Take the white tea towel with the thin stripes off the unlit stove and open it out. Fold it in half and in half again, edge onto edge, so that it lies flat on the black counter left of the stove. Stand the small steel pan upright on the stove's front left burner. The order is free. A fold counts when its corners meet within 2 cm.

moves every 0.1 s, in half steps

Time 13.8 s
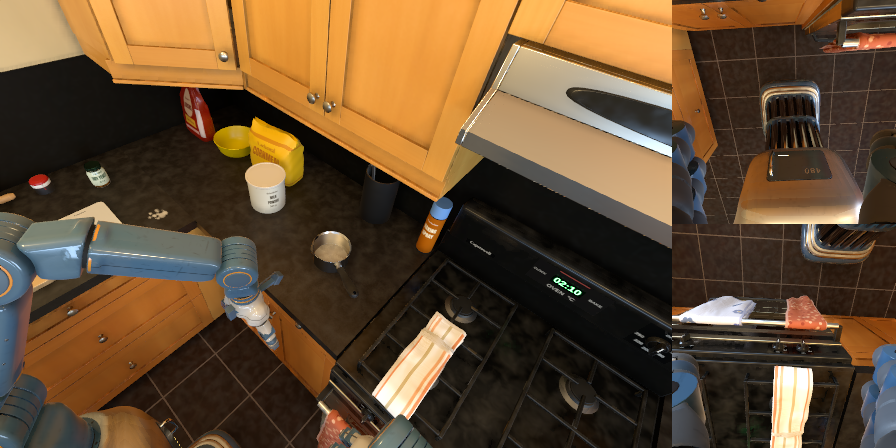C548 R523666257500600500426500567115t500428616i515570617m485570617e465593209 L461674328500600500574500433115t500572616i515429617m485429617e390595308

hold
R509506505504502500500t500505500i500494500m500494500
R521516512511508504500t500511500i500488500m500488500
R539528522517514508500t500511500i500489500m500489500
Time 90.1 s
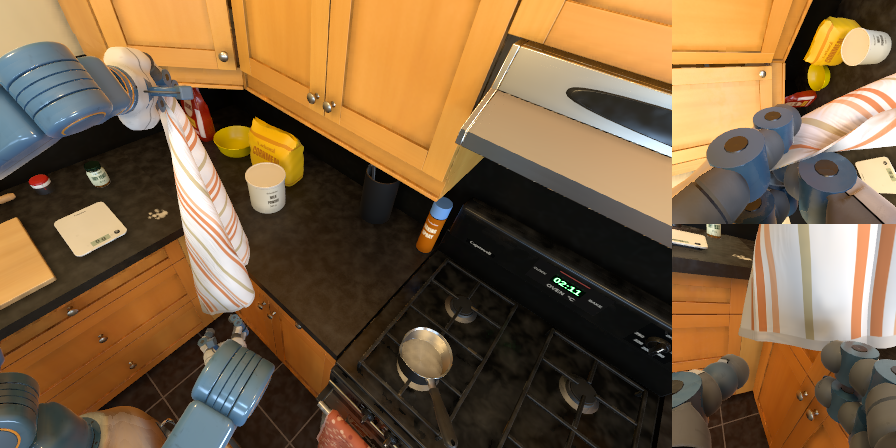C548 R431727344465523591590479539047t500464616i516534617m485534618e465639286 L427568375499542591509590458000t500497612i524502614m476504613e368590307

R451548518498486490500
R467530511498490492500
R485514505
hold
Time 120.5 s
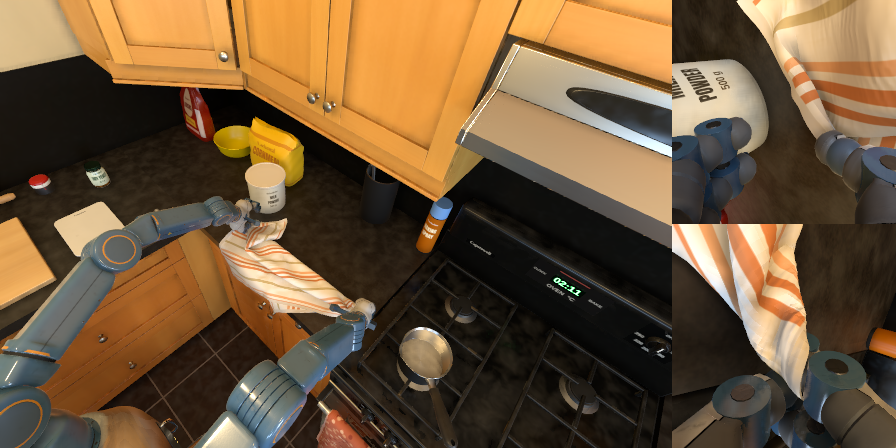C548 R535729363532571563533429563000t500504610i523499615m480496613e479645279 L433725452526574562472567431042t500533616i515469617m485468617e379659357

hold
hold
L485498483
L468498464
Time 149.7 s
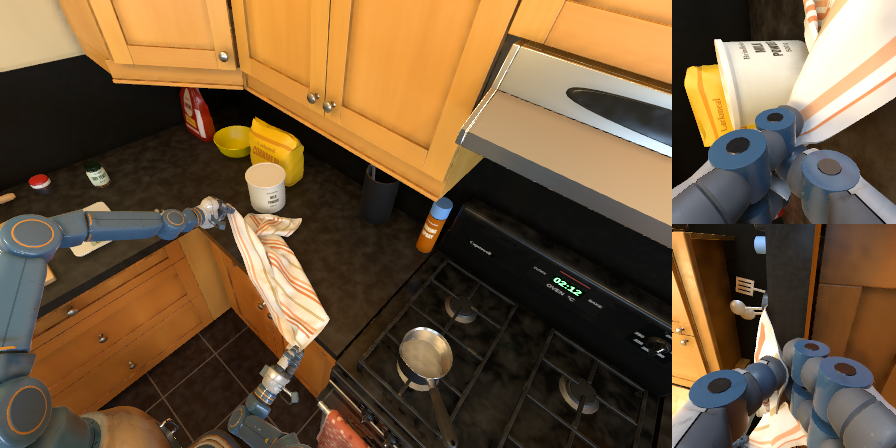C548 R482749337554474580515597521000t500490616i515509620m485511621e490705259 L415708446548542577478591465000t500499613i523503613m478498616e343648354

Rt500506500m500494498
hold
Rt500503499
hold
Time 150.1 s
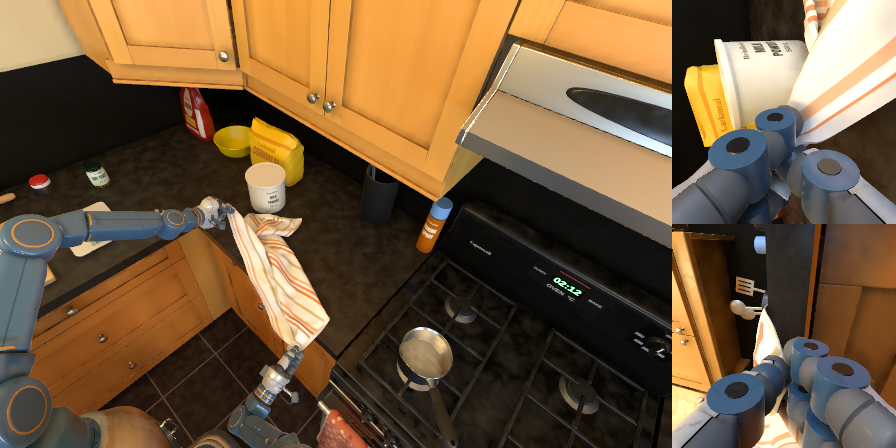C548 R482749337554474580515597521000t500493617i516509620m484509620e490705259 L415708446548542577478591465000t500499613i523503613m478498616e343648354

Ri499501500
Rt500506497i499498499m501498499
R502494499496496502500t500513491i499491495m501491495
R505482497491490504500t500520485i499485491m501484491
R509470496487484506500t500521483i499483490m501482489
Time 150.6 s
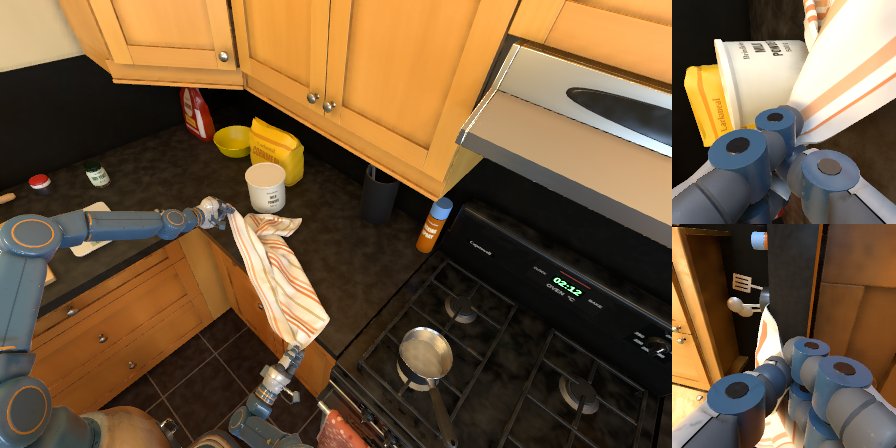C548 R483748337553476581513597520000t500495617i516509620m484510620e493702258 L415708446548542577478591465000t500499613i523503613m478498616e343648354

R513462494482480508500
R515456495478476510500
R515452495478474510500t500518485
R513450494478474510500
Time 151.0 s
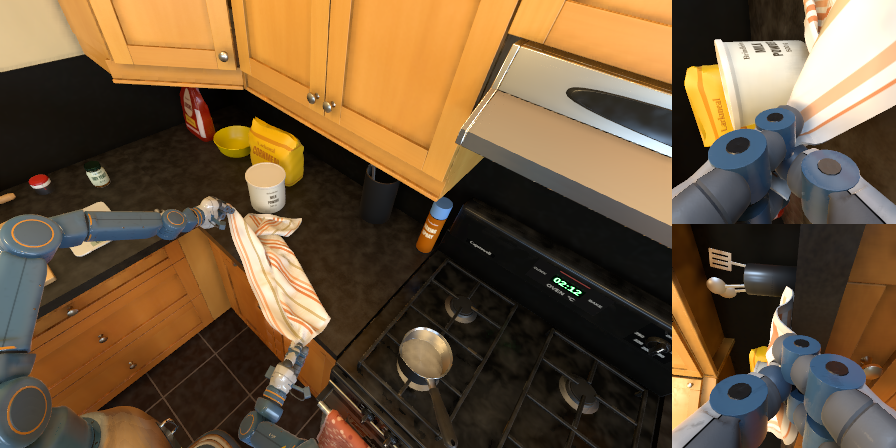C548 R486738336538494592503600505000t500501613i519500615m480507619e503682252 L415708446548542577478591465000t500499613i523503613m478498616e343648354

R511446495478474510500t500513488i496491494m505483489
R510440498477472506500t500511490m506485491
R508430498476472505500
R508424498475474503500
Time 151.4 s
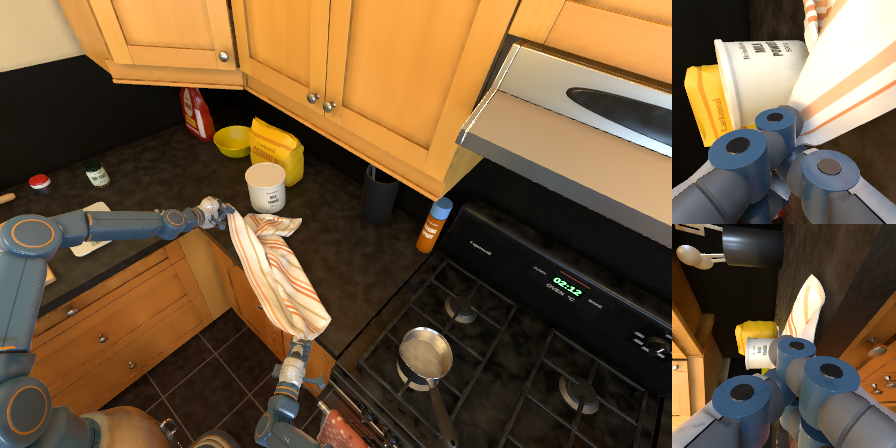C548 R489725335518513598499599487000t500503611i519499615m478503617e506655245 L415708446548542577478591465000t500499613i523503613m478498616e343648354

R504422500477474502500i497490493m507486491
R504424500477474502500m507488492
R504428500477474502500
R504438498481478502500m507492494
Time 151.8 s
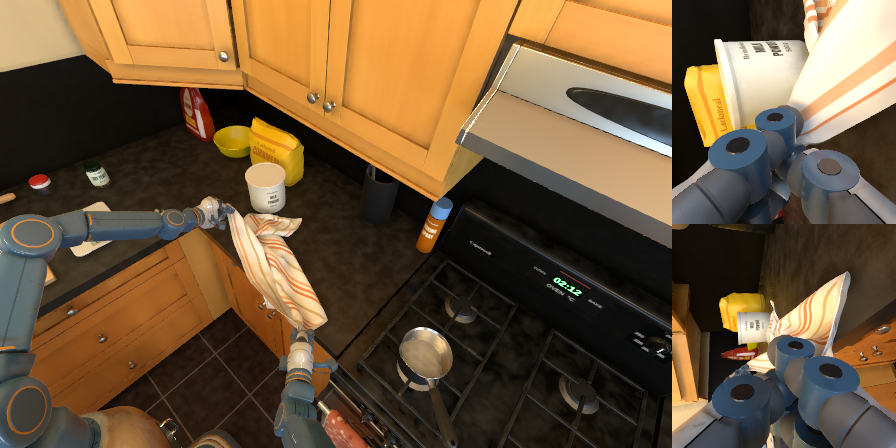C548 R490708335498530595501595470000t500503611i519499615m477497613e501631237 L415708446548542577478591465000t500499613i523503613m478498616e343648354

R504456498485484500500
R502474499491490500500
Rm507498499
R500498500i496492494m506500500
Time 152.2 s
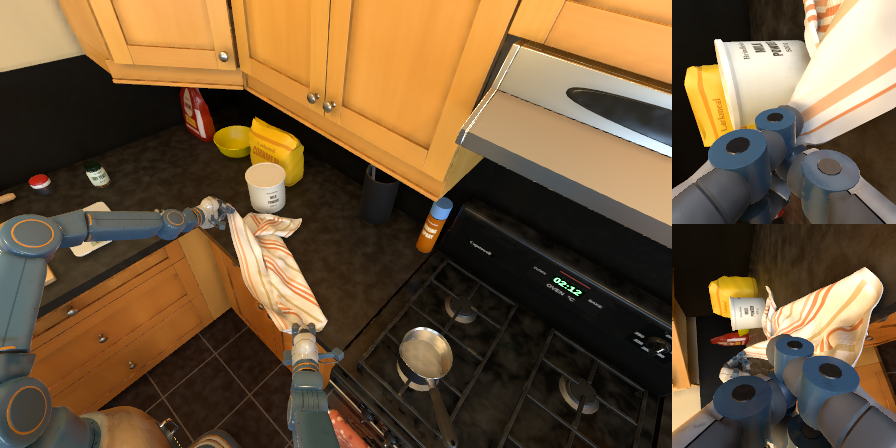C548 R490702335491537592504593463000t500505610i520498614m479491609e499625232 L415708446548542577478591465000t500499613i523503613m478498616e343648354

hold
R500500500500500500500
Rt500487506i495509505m506515509
hold
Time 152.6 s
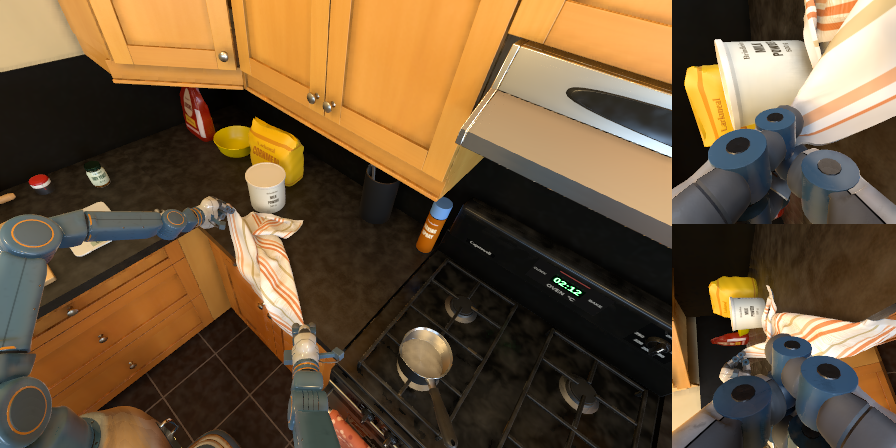C548 R490702335491537592504593463000t500504610i520498614m479492610e499625232 L415708446548542577478591465000t500499613i523503613m478498616e343648354

hold
hold
hold
hold
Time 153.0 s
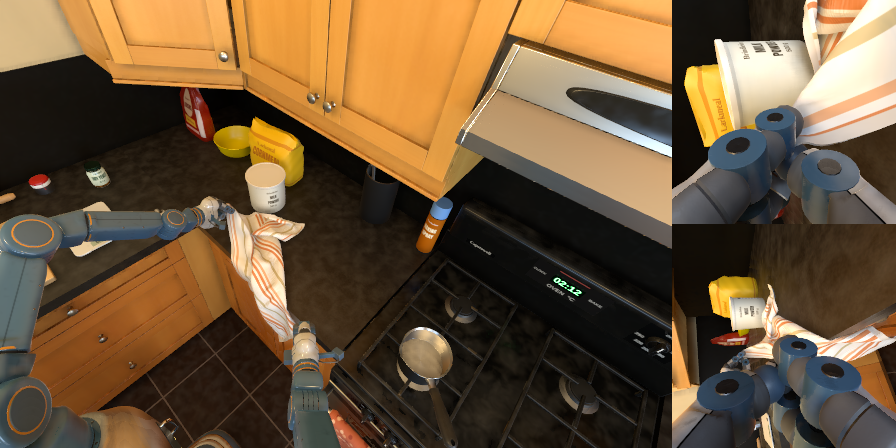C548 R490702335491537592504593463000t500496614i518502617m481499615e499625232 L415708446548542577478591465000t500499613i523503613m478498616e343648354

hold
Rt500496502m503507503
hold
hold
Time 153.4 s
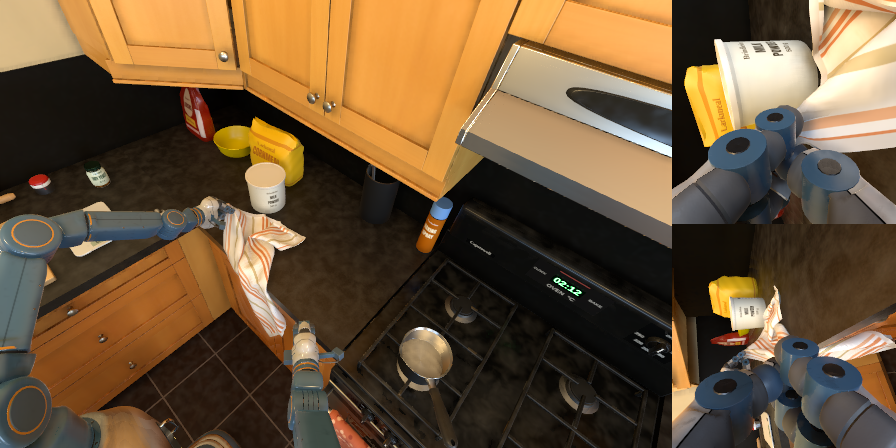C548 R490702335491537592504593463000t500494614i518503617m482501616e499625232 L415708446548542577478591465000t500499613i523503613m478498616e343648354

hold
hold
Rt500499501
Rm503504502
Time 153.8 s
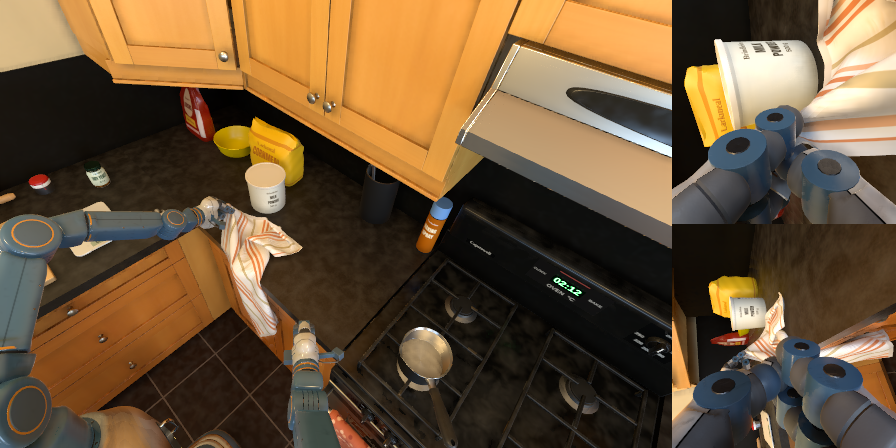C548 R490702335491537592504593463000t500493615i517504618m482502617e499625232 L415708446548542577478591465000t500499613i523503613m478498616e343648354

hold
hold
hold
hold
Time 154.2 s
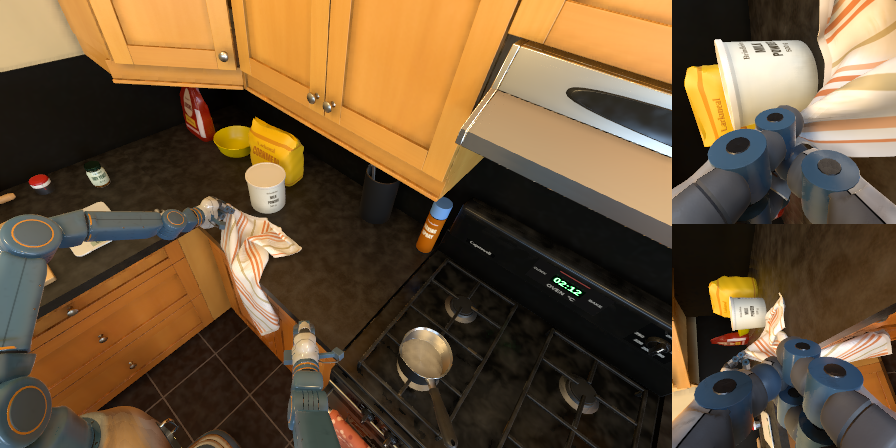C548 R490702335491537592504593463000t500493615i517504618m483502617e499625232 L415708446548542577478591465000t500499613i523503613m478498616e343648354

hold
hold
hold
hold
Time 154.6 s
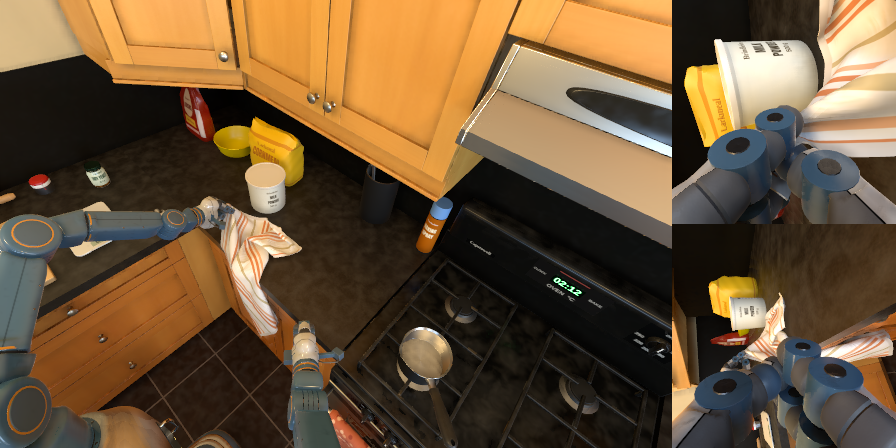C548 R490702335491537592504593463000t500493615i517505618m483503617e499625232 L415708446548542577478591465000t500499613i523503613m478498616e343648354

hold
hold
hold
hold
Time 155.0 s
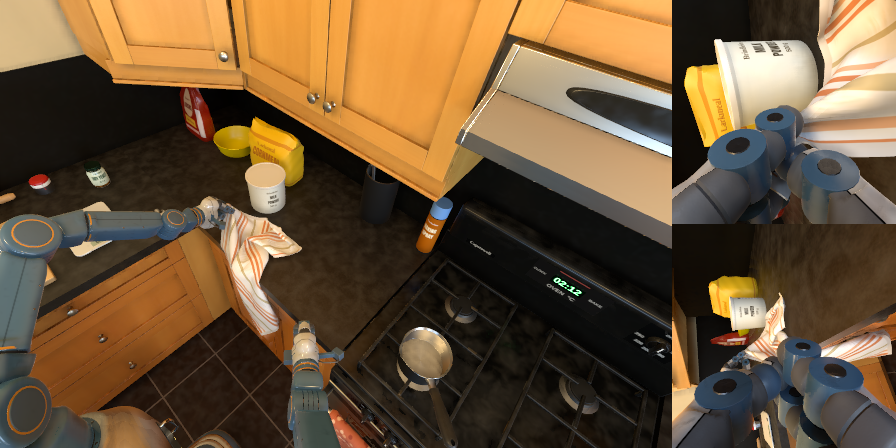C548 R490702335491537592504593463000t500493615i517505618m483503617e499625232 L415708446548542577478591465000t500499613i523503613m478498616e343648354

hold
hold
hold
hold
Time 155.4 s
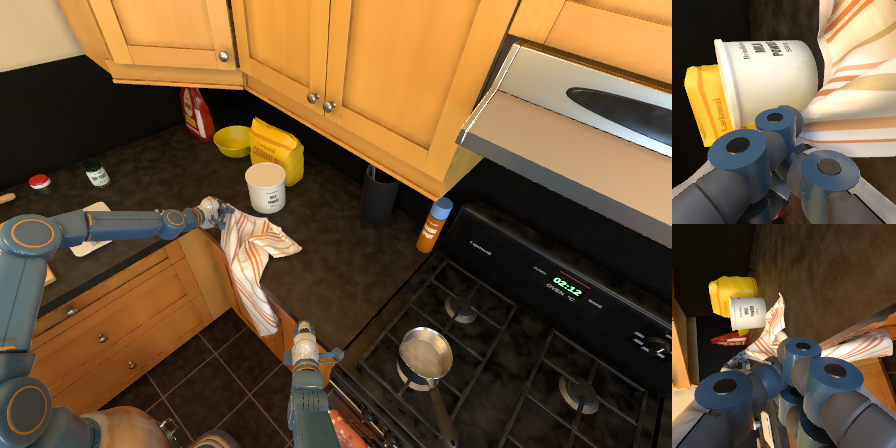C548 R490702335491537592504593463000t500493615i517505618m483503617e499625232 L415708446548542577478591465000t500499613i523503613m478498616e343648354

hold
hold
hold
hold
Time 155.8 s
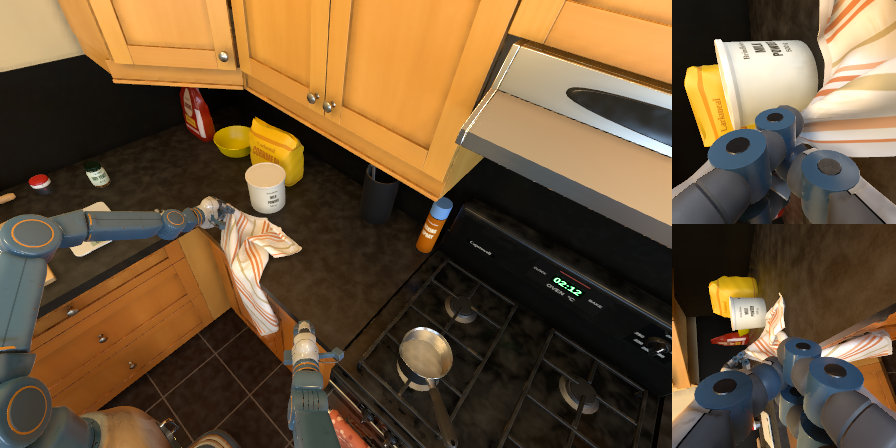C548 R490702335491537592504593463000t500493615i517505618m483504618e499625232 L415708446548542577478591465000t500499613i523503613m478498616e343648354

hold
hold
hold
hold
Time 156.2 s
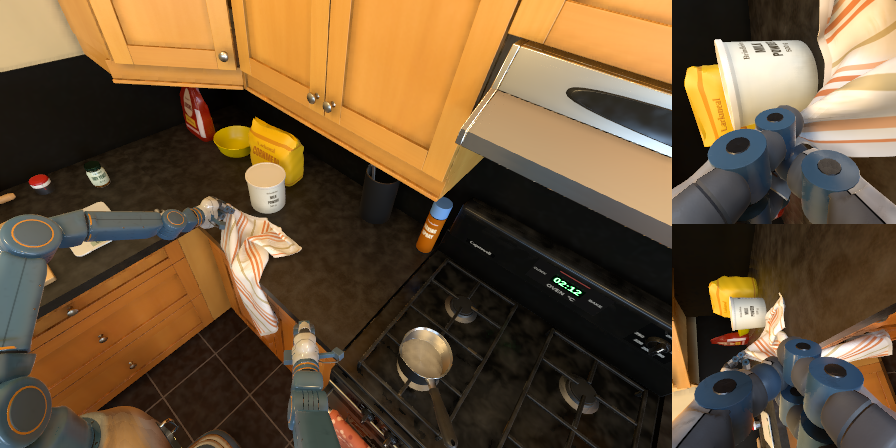C548 R490702335491537592504593463000t500493615i517505618m483504618e499625232 L415708446548542577478591465000t500499613i523503613m478498616e343648354

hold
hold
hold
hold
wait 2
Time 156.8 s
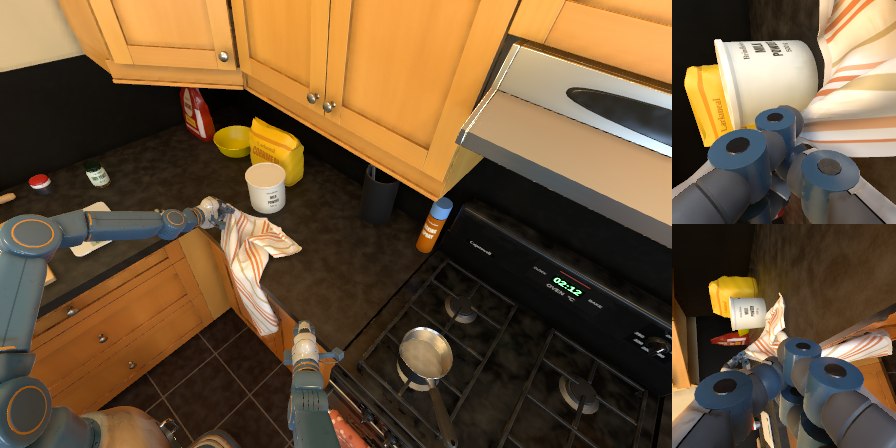C548 R490702335491537592504593463000t500493615i517505618m483504618e499625232 L415708446548542577478591465000t500499613i523503613m478498616e343648354

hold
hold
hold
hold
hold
